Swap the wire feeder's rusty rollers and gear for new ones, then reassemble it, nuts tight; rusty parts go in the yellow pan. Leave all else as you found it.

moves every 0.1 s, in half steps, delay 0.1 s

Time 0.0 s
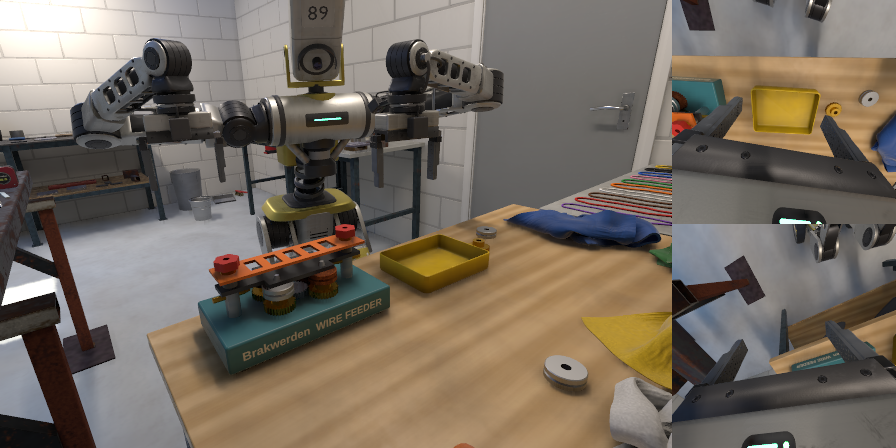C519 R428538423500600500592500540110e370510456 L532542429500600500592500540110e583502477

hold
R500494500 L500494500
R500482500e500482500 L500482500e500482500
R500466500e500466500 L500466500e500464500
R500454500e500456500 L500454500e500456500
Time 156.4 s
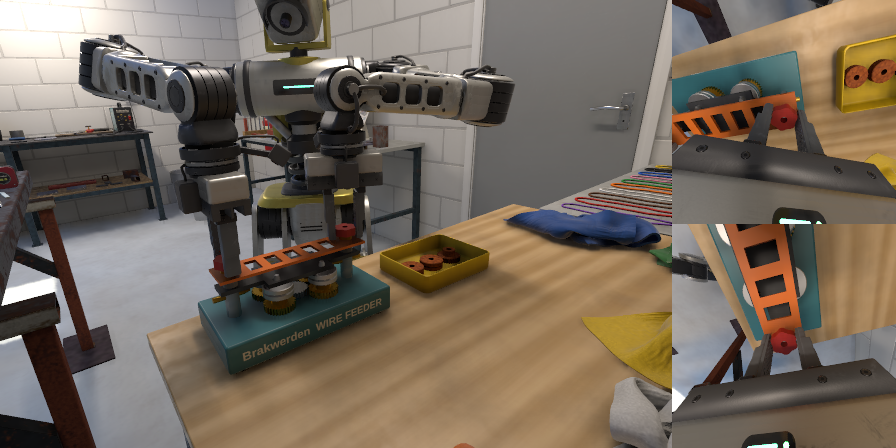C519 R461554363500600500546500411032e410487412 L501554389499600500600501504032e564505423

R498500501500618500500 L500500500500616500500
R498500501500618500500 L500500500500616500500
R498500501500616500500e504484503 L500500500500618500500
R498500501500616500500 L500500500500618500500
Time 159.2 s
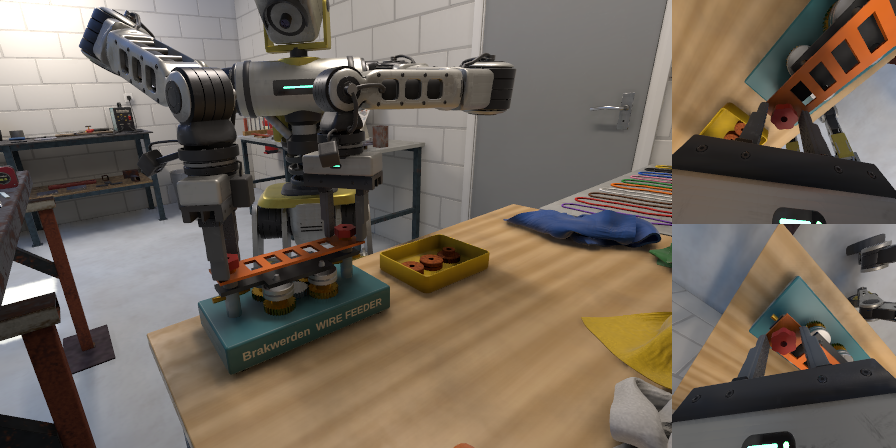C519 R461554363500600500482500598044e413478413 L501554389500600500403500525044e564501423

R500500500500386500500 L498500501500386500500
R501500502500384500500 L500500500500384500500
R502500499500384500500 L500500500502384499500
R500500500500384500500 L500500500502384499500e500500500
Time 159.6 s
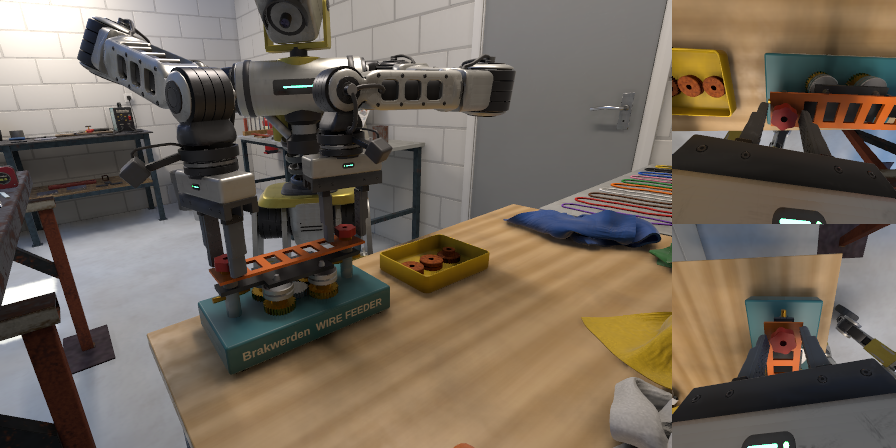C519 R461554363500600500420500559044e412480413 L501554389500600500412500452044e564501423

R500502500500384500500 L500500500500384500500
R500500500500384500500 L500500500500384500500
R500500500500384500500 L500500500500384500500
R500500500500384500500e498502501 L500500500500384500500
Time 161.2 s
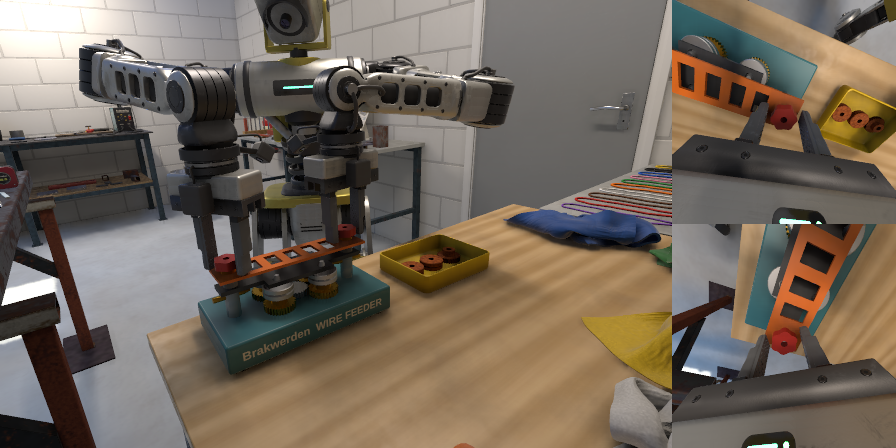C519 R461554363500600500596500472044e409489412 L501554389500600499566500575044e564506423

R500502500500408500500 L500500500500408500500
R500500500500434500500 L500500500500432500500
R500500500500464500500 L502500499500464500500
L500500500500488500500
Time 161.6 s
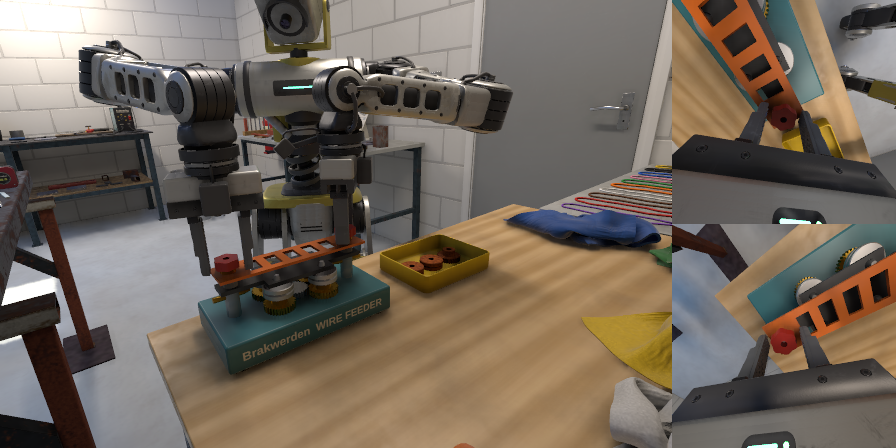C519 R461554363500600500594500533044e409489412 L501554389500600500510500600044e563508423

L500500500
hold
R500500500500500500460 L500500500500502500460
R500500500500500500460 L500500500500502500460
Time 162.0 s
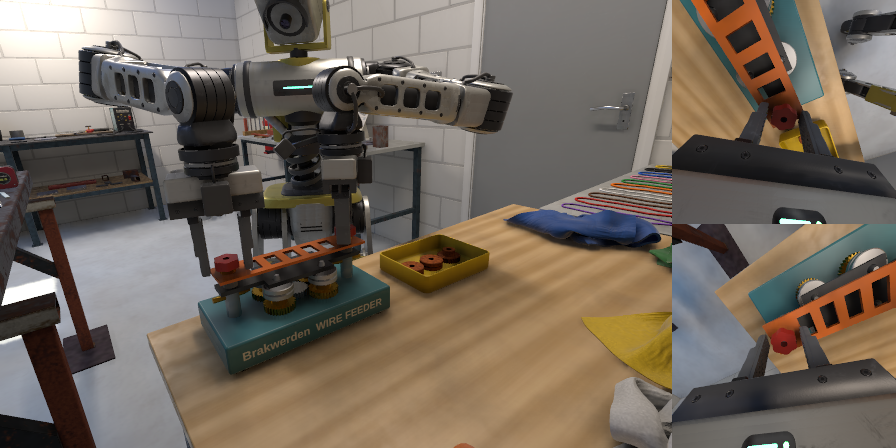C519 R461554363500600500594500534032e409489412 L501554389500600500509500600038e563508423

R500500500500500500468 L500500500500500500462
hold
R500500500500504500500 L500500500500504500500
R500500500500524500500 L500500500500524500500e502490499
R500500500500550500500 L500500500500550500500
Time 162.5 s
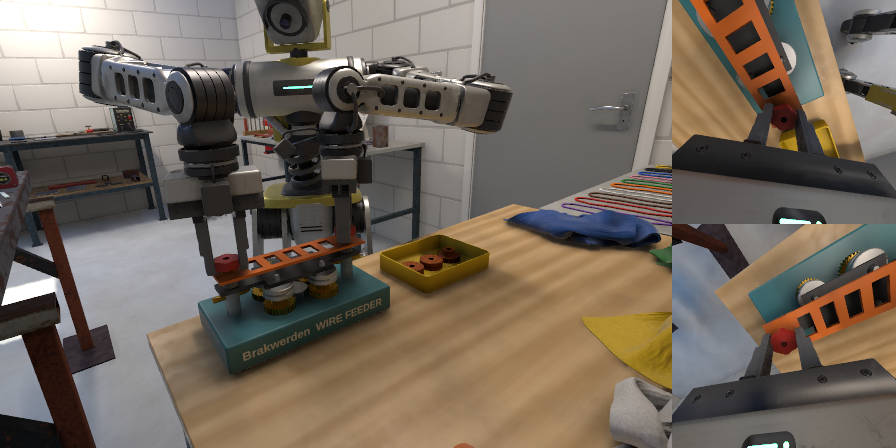C519 R461554363500600500595500530032e409489412 L501554389500600500513500599032e564507423

R500500500500580500500 L500500500500580500500
R500500500500604500500 L500500500500604500500
R500500500500614500500 L500500500500614500500
R500500500500616500500 L500500500500616500500e504486500
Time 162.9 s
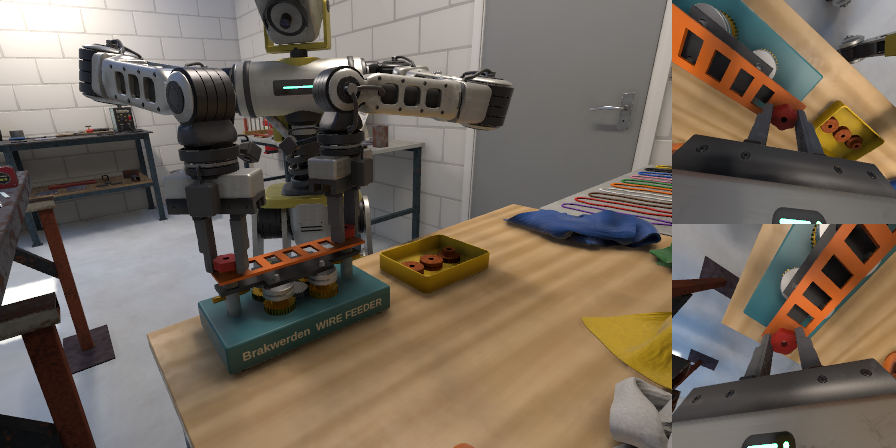C519 R461554363500600500594500467032e409488412 L501554389500600499570500572032e564506423

R500500500500616500500 L500500500500616500500
R500500500500616500500e506488499 L500500500500616500500
R500500500502616499500 L500500500500616500500
R498500501502616499500 L500500500502616499500
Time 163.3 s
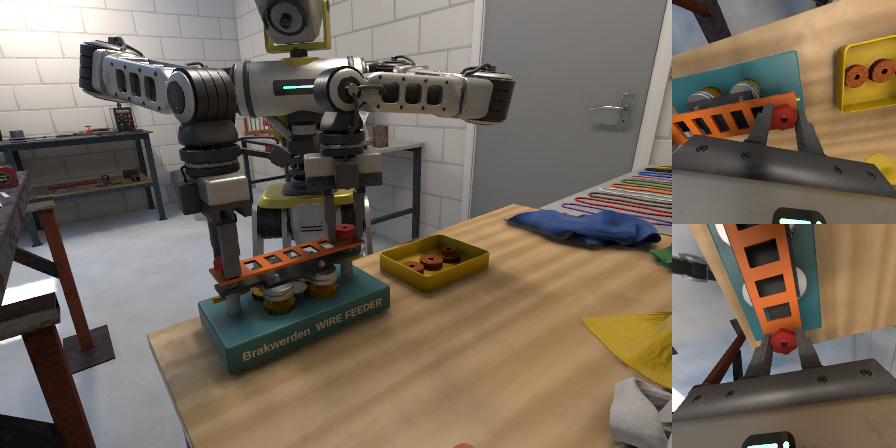C519 R461554363500600500536500407032e410486412 L501554389500600500600500493032e564504423

R498500501500618500500 L500500500502616499500
R498500501500618500500 L500500500500616500500
R498500501502616499500 L500500500500616500500e499490498
R499500503502616499500 L500500500500618500500
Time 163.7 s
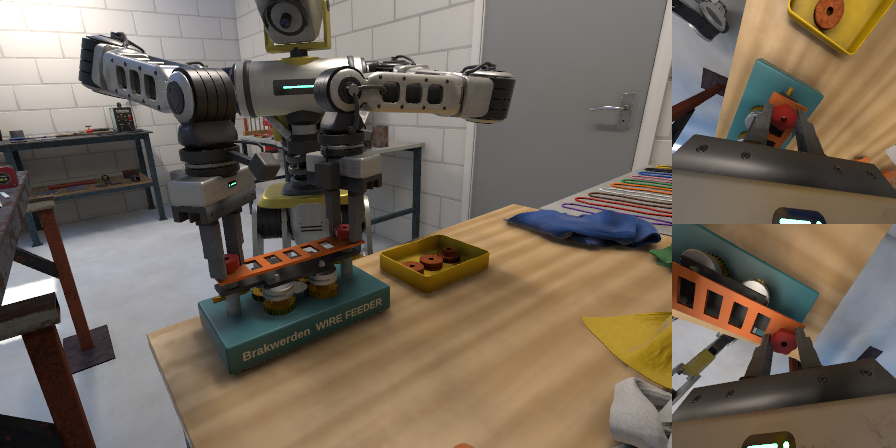C519 R461554363500600500461500408032e410486412 L501554389500600500567500426032e564504423

R499500503500616500500e504488500 L500500500500618500500
R499500503499616498500 L500500500500616500500
R499500503499616498500 L500500500500616500500
R499500503502616499500 L500500500500616500500
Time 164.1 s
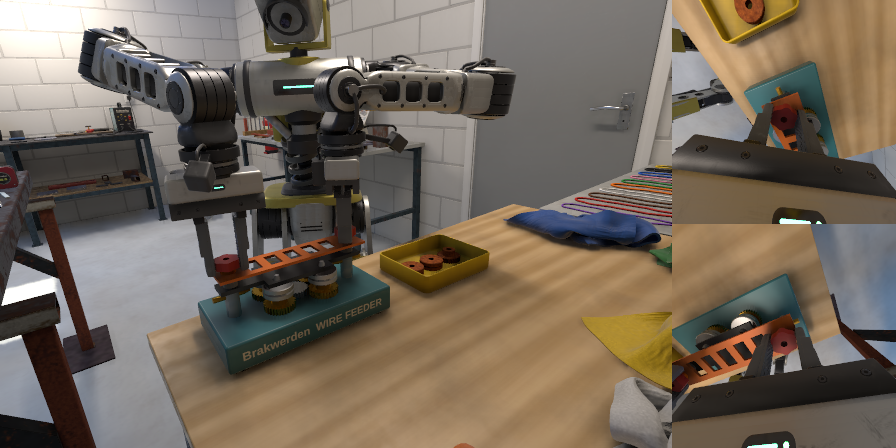C519 R461554363500600500404500471032e411483412 L501554389500600500486500401032e564502423

R501500502502616499500e505486502 L500500500500616500500e500490496
R501500502501616497500 L500500500500616500500
R501500502499618498500 L500500500500616500500
R501500502499618498500 L500500500500616500500
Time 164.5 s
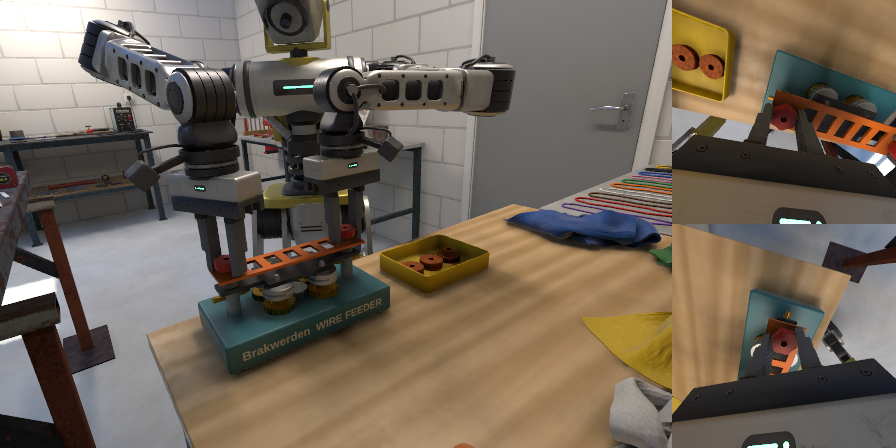C519 R461554363500600500416500554032e412481413 L501554389500600500415500447032e564501423

R501500502499616498500 L500500500500618500500
R501500502499614498500 L500500500500614500500e503494501
R500500500499596498500 L500500500500596500500
R498500501500568500500 L501500502500570500500
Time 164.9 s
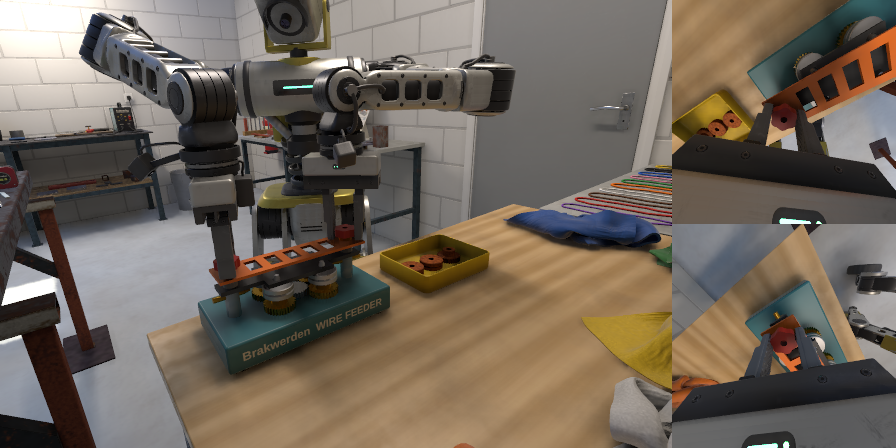C519 R461554363500600500486500599032e413479413 L501554389500600500404500528032e564500423

R498500501500540500500 L501500502500540500500
L501500502500518500500
R500500500500510500500
hold
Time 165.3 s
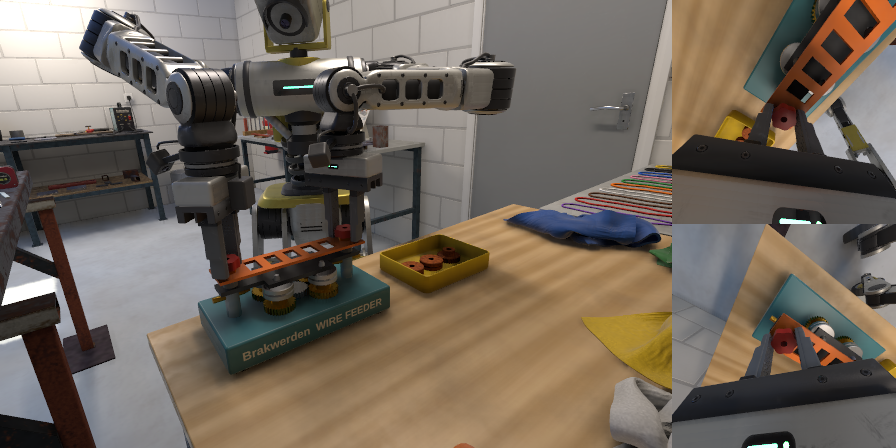C519 R461554363500600500515501599031e414478413 L501554389500600500417500555031e565500423

hold
hold
R500500500500506500539 L500500500500506500539
hold
hold
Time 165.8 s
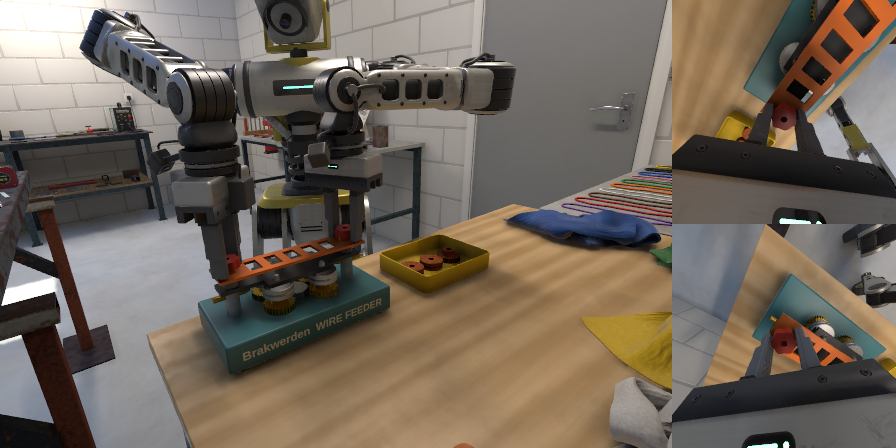C519 R461554363500600500516500599033e414478413 L501554389500600500417500556036e565500423

hold
R489484501e492482506 L504484512
R468454503 L509454531
R447430507 L515432551
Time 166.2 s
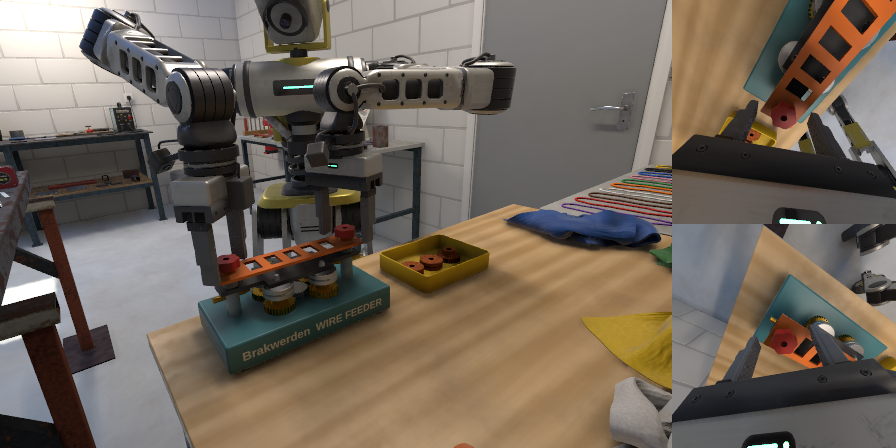C519 R460553363500600500518500598070e413476414 L501553390500600500418500558070e565500423

R430424509 L520424566
R434434507 L521434563e532464519
R453454504 L516454548e523472515
R474474502 L509474527e511484508
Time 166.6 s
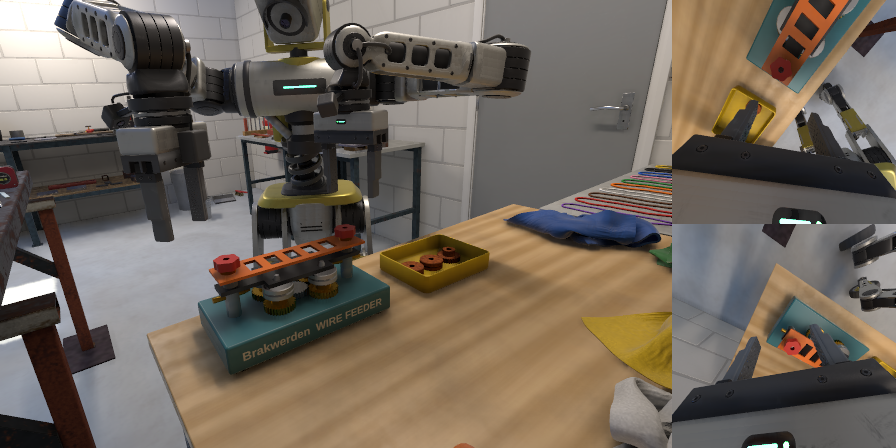C519 R447538364500600499518501598070e402468419 L505538402500600499418500558070e572493427

R489490501 L503490510
R497498499 L501498502
hold
hold
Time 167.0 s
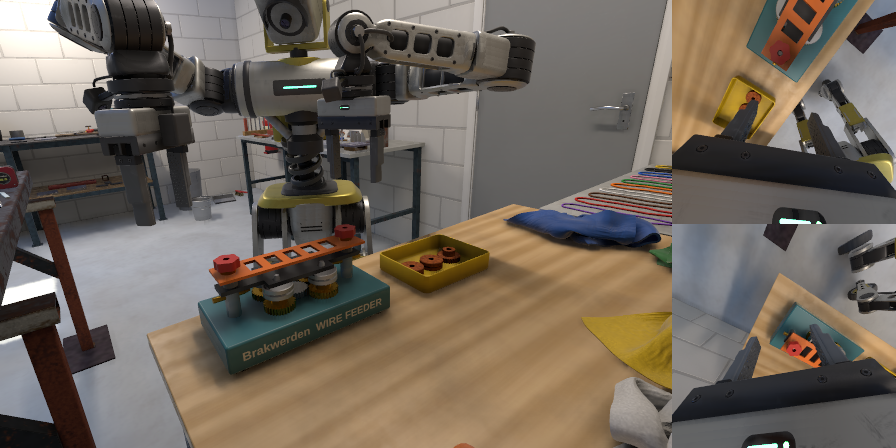C519 R444534365500600500518501598070e399466421 L506535406500600500418500558070e574491428

hold
hold
hold
hold
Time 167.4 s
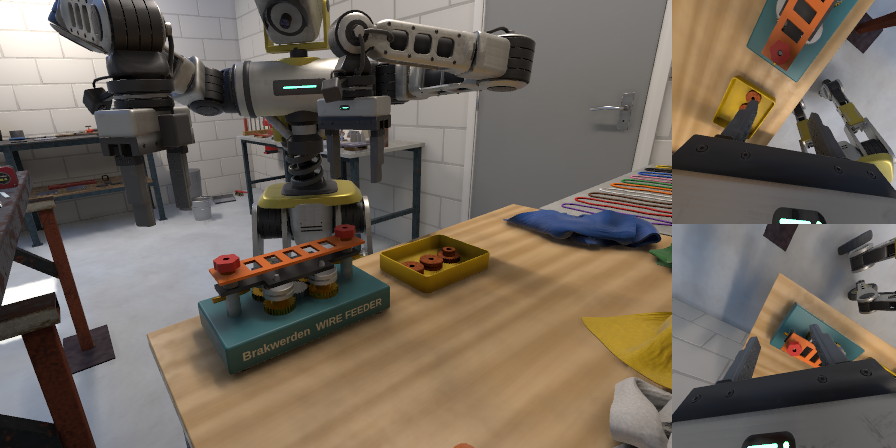C519 R444535365500600500518500598070e399466420 L506535406500600500418500558070e574491428

hold
hold
hold
hold
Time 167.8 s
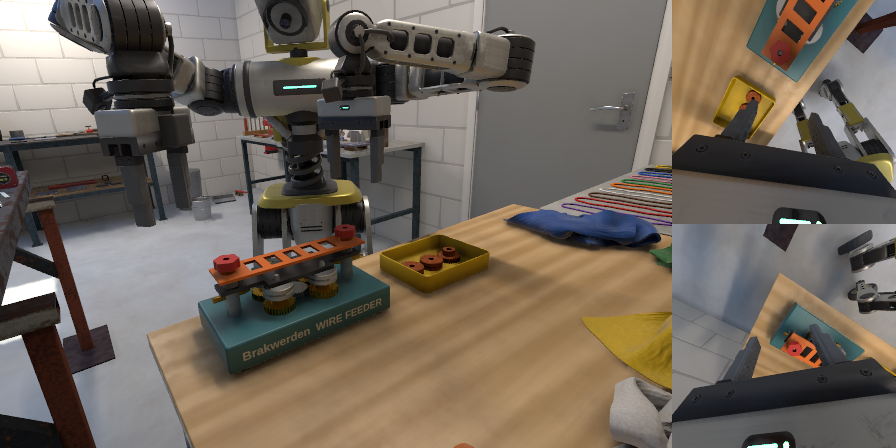C519 R444535365500600500518500598070e399466420 L506535406500600500418500558070e574491428

done
